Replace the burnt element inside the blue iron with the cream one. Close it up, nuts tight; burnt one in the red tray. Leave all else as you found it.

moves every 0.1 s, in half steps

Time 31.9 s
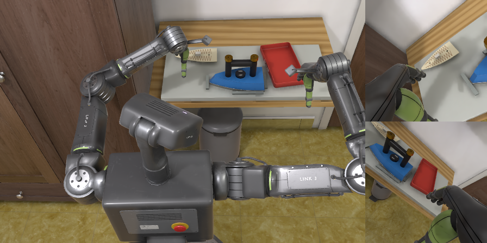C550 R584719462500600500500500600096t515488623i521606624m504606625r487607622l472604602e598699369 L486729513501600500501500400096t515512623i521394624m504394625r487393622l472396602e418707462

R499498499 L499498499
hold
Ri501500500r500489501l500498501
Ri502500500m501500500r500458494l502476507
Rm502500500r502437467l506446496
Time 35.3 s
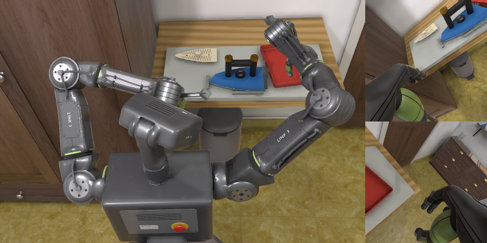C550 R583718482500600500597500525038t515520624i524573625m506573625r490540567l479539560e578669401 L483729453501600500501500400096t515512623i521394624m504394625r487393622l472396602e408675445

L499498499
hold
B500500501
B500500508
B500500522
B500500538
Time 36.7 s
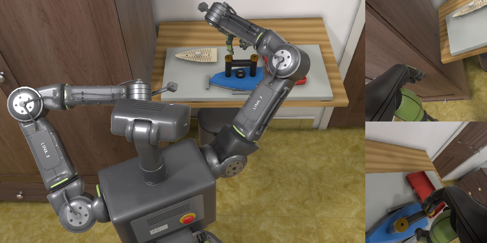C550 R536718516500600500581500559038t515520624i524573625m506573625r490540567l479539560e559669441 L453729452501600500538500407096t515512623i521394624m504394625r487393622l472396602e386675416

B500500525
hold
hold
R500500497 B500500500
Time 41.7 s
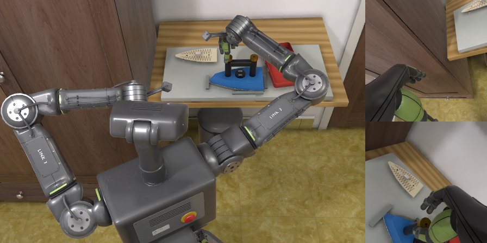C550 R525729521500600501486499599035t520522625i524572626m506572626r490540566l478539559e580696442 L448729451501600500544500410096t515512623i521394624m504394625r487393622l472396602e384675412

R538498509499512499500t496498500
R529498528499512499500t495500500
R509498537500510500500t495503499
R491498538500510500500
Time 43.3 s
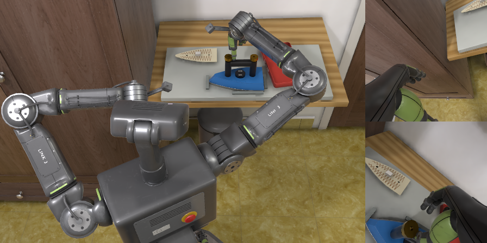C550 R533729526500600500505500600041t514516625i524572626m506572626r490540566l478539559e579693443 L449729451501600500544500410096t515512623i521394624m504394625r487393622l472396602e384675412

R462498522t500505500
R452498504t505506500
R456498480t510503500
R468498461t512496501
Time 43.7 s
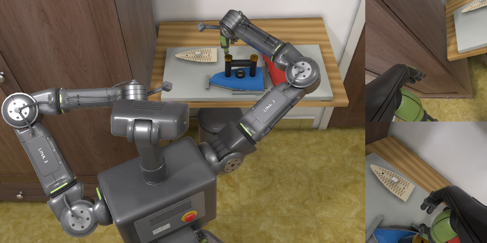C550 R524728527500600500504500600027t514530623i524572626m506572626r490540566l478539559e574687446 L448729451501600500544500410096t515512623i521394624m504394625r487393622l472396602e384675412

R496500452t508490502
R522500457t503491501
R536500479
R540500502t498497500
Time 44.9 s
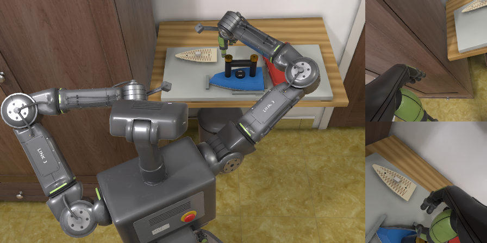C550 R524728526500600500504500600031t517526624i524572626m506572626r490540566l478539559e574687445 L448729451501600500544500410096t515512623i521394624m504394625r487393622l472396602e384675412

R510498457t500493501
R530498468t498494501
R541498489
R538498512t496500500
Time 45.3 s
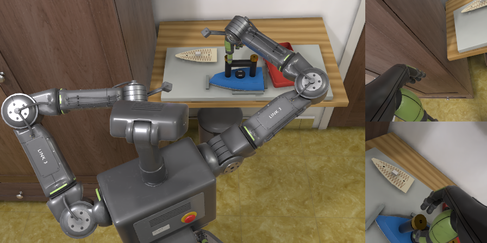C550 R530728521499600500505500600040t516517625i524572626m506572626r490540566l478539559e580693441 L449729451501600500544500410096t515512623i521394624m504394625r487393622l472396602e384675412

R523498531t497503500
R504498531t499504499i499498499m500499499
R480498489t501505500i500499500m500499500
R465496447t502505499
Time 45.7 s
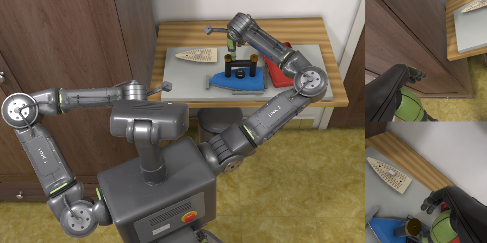C550 R531729522500600500505500600035t509520624i524571625m506571625r490540566l478539559e579693442 L448729451501600500544500410096t515512623i521394624m504394625r487393622l472396602e384675412

R472496451t506504500
R487496479t506503500
R496500496t502500500
Rt500504500i500494500m500495500
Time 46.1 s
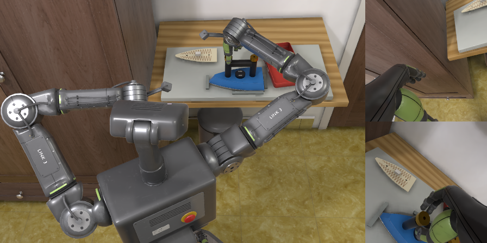C550 R528728518500600500505500600032t516524624i524571626m506571626r490540566l478539559e580694440 L448729451501600500544500410096t515512623i521394624m504394625r487393622l472396602e384675412

Rt499504500
Rt499504500i499493500m500494500
Rt499499500i499493500m500494500
Rt499500500i500497500m500499500
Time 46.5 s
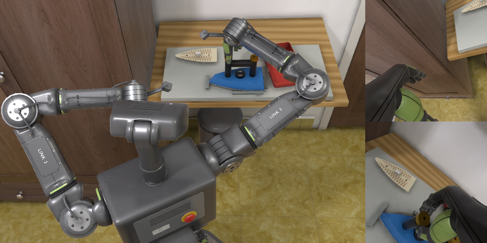C550 R528728518500600500505500600024t515526624i524565626m506565626r490540566l478539559e580694440 L448729451501600500544500410096t515512623i521394624m504394625r487393622l472396602e384675412

Rt500508498i499495498m500497498r500500499l501500499
Rt501517496i499492497m500494497r500500497l501500497
Rt502521494i498490496m500491496
R500496497500494500500r500500497l501500497
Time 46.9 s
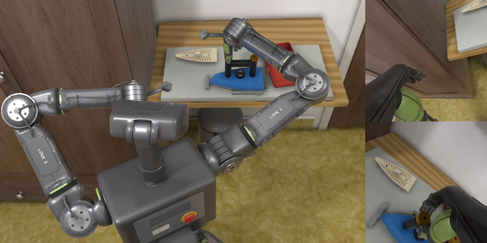C550 R528729518500600500504500600021t515528624i524564626m506565625r490540563l479539557e580694440 L448729451501600500544500410096t515512623i521394624m504394625r487393622l472396602e384675412

R500496497500456500500i498488496m500490496r500500497
R500494497500422500500r500500497l500500498
R499492499501438499500r500500497l500500498
R499490499501476499500
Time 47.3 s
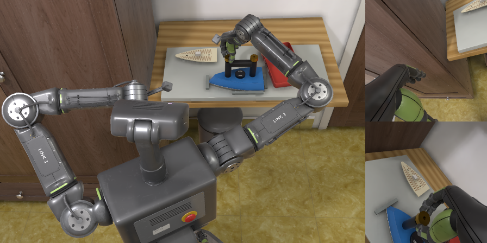C550 R528728518500600500466500594021t516528624i524564626m507565625r491540560l479540554e584704442 L449729451501600500544500410096t515512623i521394624m504394625r487393622l472396602e384675412

R499488499m499490496r500501497l500501498
hold
hold
R497496500t500516495i499491497m500492497l500501499
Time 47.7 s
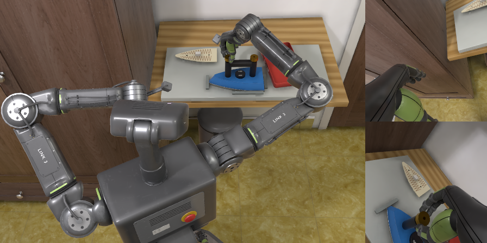C550 R528728518500600500464500593021t516528624i524564625m506564625r491540558l479541552e584704442 L448729451501600500544500410096t515512623i521394624m504394625r487393622l472396602e384675412

R497500503t500506499i499496499m500497499l500500499
R496500504t500499500i500501500m500501500r500500501l500500501
R496500510t500498500i500504500m500504500l500499501
R509500522500504500500t500497499i500506500m500506500
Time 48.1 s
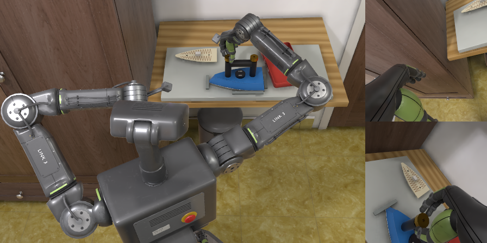C550 R528728520500600500465500594030t516522625i524566625m506567625r491540558l478540553e583703442 L448729451501600500544500410096t515512623i521394624m504394625r487393622l472396602e384675412

R519500532500508500500t500497499i500508500m500507500r500500502l501499502
R512502539500510500500t499500499i500505500r500500504l501499504
R492500540500512500500l500499503
R474498527500512500500
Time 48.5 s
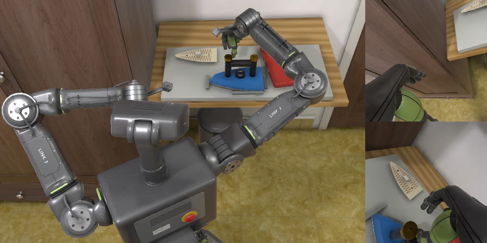C550 R529728528500600500472500596037t513520624i524572625m506572625r491540562l479539556e580697444 L449729451500600500544500410096t515512623i521394624m504394625r487393622l472396602e384675412

R462498514500510500500t502501500r499500502l500500502
R462498491500510500500t503500501
R468500472500512500500t504498501r500500502
R486500459500512500500t503495501r500500502l500500502
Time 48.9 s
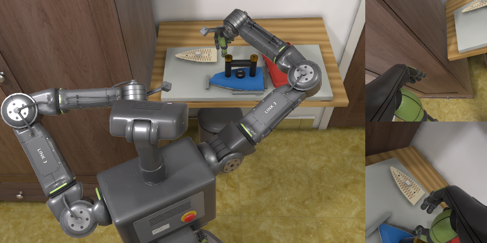C550 R522728528500600500479500598032t516525624i524572625m506572625r490540564l479539558e576691445 L448729451501600500544500410096t515512623i521394624m504394625r487393622l472396602e384675412

R506500456500512500500t501494501r500500502
R526498467500512500500t499495501
R538498481500510500500t498497501
R540498499500510500500t497499500
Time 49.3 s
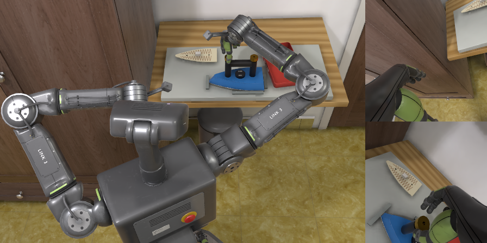C550 R528728521499600501488499599040t517518625i524572625m506572625r490540566l478539559e581695441 L449729451501600500544500410096t515512623i521394624m504394625r487393622l472396602e384675412

R536498518499510499500
R519498532499512499500t499502499
R499498538500512500500t500503499
R481496532501510499500t500503500
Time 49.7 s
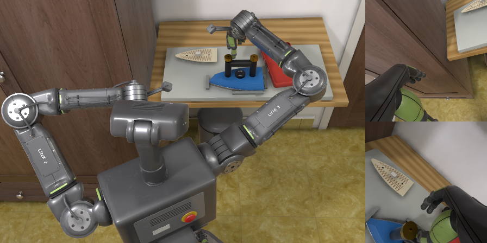C550 R532728528500600500497500600038t513519624i524572625m506572625r490540566l478539559e579693443 L448729451501600500544500410096t515512623i521394624m504394625r487393622l472396602e384675412

R469498521501510499500t501503500
R462498502501510501500t504502500
R461498483500510500500
R472498465500508500500t504496501
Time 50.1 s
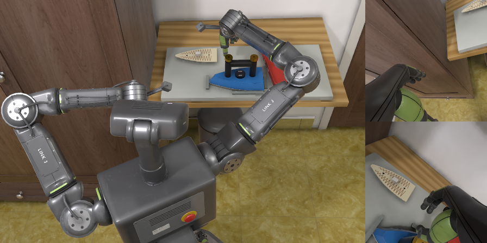C550 R525728529500600500503500600031t515526623i524572625m506572625r490540566l478539559e573686445 L448729451501600500544500410096t515512623i521394624m504394625r487393622l472396602e384675412

R492498456t502495501
R516498460t500495501
R532498472t498497500
R539498493
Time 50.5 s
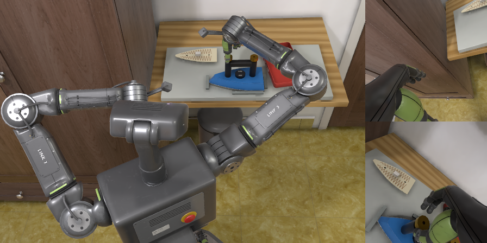C550 R528728521500600500505500600038t517519625i524572625m506572625r490540566l478539559e578690440 L448729451501600500544500410096t515512623i521394624m504394625r487393622l472396602e384675412

R531498508t497502500i499499500
R503500494t499508499i499497500m500497500r500500499l501500499
R474500475t501515497i499494499m500494498r500500497l501500497
R475498477t502519495i499492498m500492497
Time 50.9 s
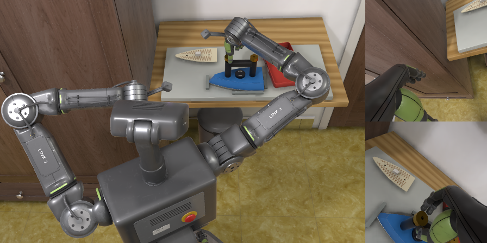C550 R528729518500600500505500600025t515528623i523568625m506568624r490540564l479539558e580692439 L448729451501600500544500410096t515512623i521394624m504394625r487393622l472396602e384675412

Rt500497501i500502501m500502501r500500502l500500501
Rt500492502i501504501r500500502l500500502
Rt501496501i501501500m500502501r500500502l500500502
Rt501507499i500495499m500496499r500500499l500500499
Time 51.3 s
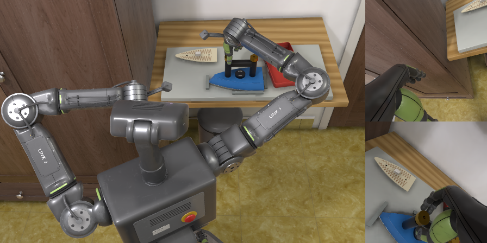C550 R528729518500600500505500600031t515524624i524570625m506570625r490540566l479539559e580691439 L448729451501600500544500410096t515512623i521394624m504394625r487393622l472396602e384675412

Rt501515497i499492499m500493498r500500497l501500497
Rt500504500i500496500m500496500r500500501l500500501
Rt500497501i500502500m500500501
Rt500505499i500497499m500499500r500500501l500500501
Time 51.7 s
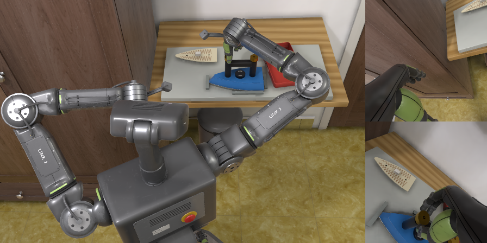C550 R528728518500600500505500600025t515527624i524568625m506566625r490540566l478539559e580691439 L448729451501600500544500410096t515512623i521394624m504394625r487393622l472396602e384675412

Rt501514496i499493498m500496498r500500497l501501498
Rt501519494i499490498m500492497
R497496500500492500500r500500497l501500497
R497496500500456500500t502517495i499490498m499492498r500500497l500500498
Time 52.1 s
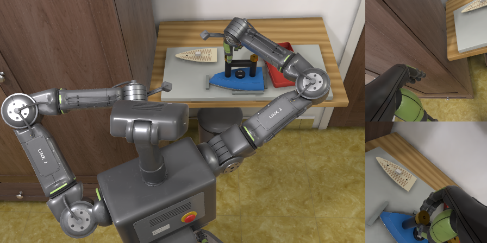C550 R528728518500600500499500600021t516530624i524567625m506565624r490540562l479539556e580692439 L448729451501600500544500410096t515512623i521394624m504394625r487393622l472396602e384675412

R499494499500422500500l500500498
R496492499501438501500i499489497m500494498r500500497l500500498
R494490497500474500500t496517495l500501498
Rt493517494i498488496r500501497l500501498
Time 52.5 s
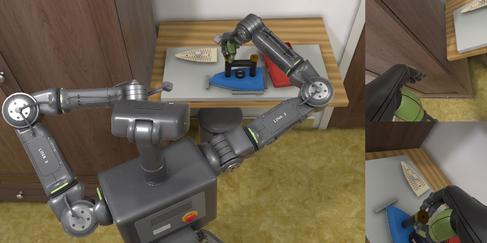C550 R529728518500600500465500594019t522531624i524568626m505562624r490540559l479540554e584702441 L449729451500600500544500410096t515512623i521394624m504394625r487393622l472396602e384675412

hold
R493490496501498501500t491517494m501496498l500501498
Rt495517494r499501499
R500496500t501516495i499490498m500492497
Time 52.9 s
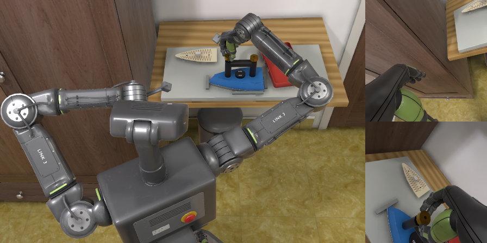C550 R528727518500600500464500593020t511531623i524566625m506566625r490541557l478541552e584702441 L448729451501600500544500410096t515512623i521394624m504394625r487393622l472396602e384675411

R497484500
R490472496t505516495r500501499
R466484489
R442506483
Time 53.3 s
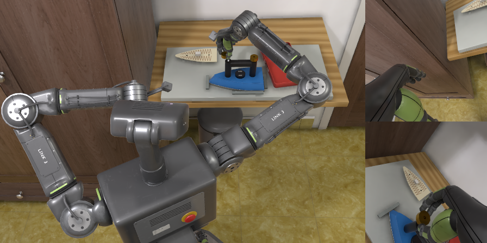C550 R523725517500600500464500593020t513530624i525566626m506565625r490542556l478541551e582697441 L448729451501600500544500410096t515512623i521394624m504394625r487393622l472396602e384675412

R423524476
R412534474
R407542472t504517495i497490497r500501499
R410548472
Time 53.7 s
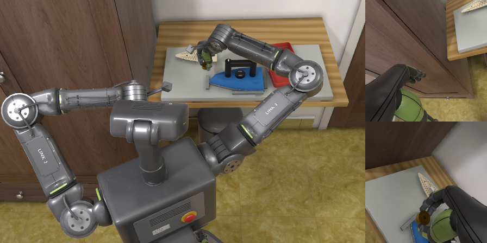C550 R504733511501600500464500593020t514530624i524566626m506565625r490543556l478541551e576688443 L448729451501600500544500410096t515512623i521394624m504394625r487393622l472396602e384675412

R432564479
R456582485
R480588492
R493578496
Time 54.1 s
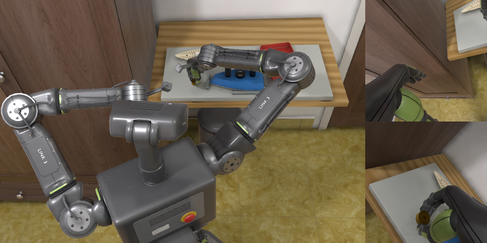C550 R496751509500600500464500593020t515530624i523567626m506565625r490543556l478541551e570685449 L448729451501600500544500410096t515512623i521394624m504394625r487393622l472396602e384675412

R499554499
R499532499500498500500t502514496i499491497m500494498
R499520499t501505499i500497499m500498499
R500514497t500499500i500501500m500501500
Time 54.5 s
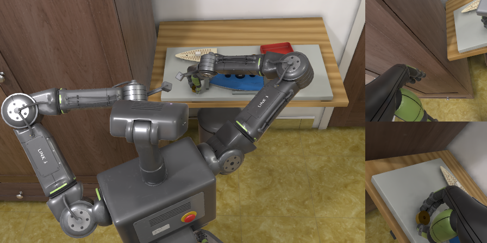C550 R496758509500600500463500593022t515529624i524567625m506565625r490543556l478541551e570688452 L448729451501600500544500410096t515512623i521394624m504394625r487393622l472396602e384675412

R500506497t500497500i499503500m500503500
Rt500496500i499505500m500505500
R499502499
Rt500497500m500502500
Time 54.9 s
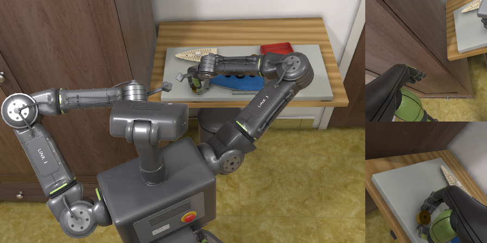C550 R496759509500600500463500593029t514526624i523570625m506570625r490543556l478541551e570688452 L448729451501600500544500410096t515512623i521394624m504394625r487393622l472396602e384675412

Rt500497500
Rt500497500i501503500
R499498499t500494500i501506500m500503500r500499502l500500502
R499480499t501493501i501506501r500498504
R500454500t501493501i501505501r500499503l501498505
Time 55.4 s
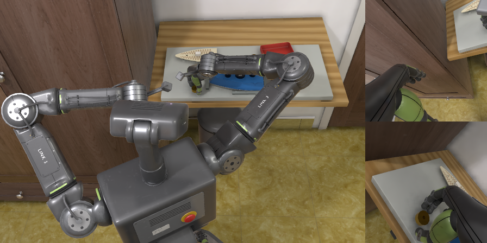C550 R496756509500600500464500593039t515520624i524576626m506572625r490541559l478541553e570688451 L448729451501600500544500410096t515512623i521394624m504394625r487393622l472396602e384675412

R504424501501504501500t500498500i500499500r500499506l500499503
R510404501500510500500t500501500i500497500m501501501l501498504
R524398501501516499500
R537404505501524499500r500500502l501499503
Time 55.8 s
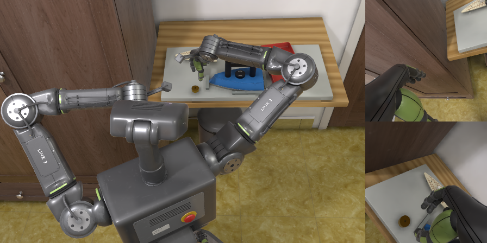C550 R500736510500600501473499596039t515520624i524574626m507574626r490541564l479539558e571683445 L448729451501600500544500410096t515512623i521394624m504394625r487393622l472396602e384675412

R548420507500532500500r500500502
R554438507500536500500
R557456507499538499500r500500501
R555468509499538499500
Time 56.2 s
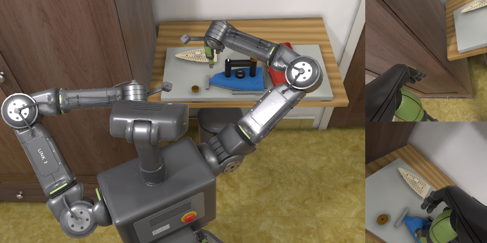C550 R513724511500600500500500600038t515520624i524573626m507574626r490541566l479539559e572679438 L448729451501600500544500410096t515512623i521394624m504394625r487393622l472396602e384675412

R554480507500538500500
R554486507501538499500
R555490509500536497500
R555492509500538500500
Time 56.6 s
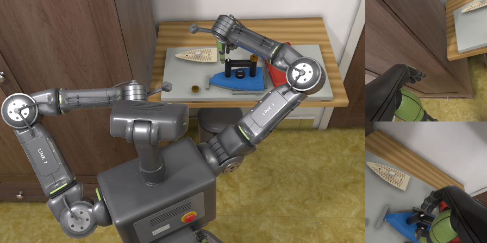C550 R525722513500600500528500596038t515520624i524573626m507574626r490541566l479539559e572677435 L448729451501600500544500410096t515512623i521394624m504394625r487393622l472396602e384675412

R555494509500538500500
R557494507500538497500
R557494507500538497500
R554496507500538500500
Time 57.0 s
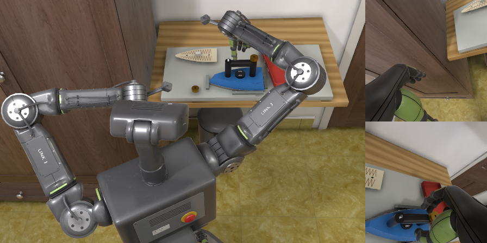C550 R536721515500600500552500586038t515520624i524573626m507574626r490541566l479539559e571675433 L448729451501600500544500410096t515512623i521394624m504394625r487393622l472396602e384675412

R554496507500536500500
R555496509501536499500
R550496506501534499500
R540494505499528499500
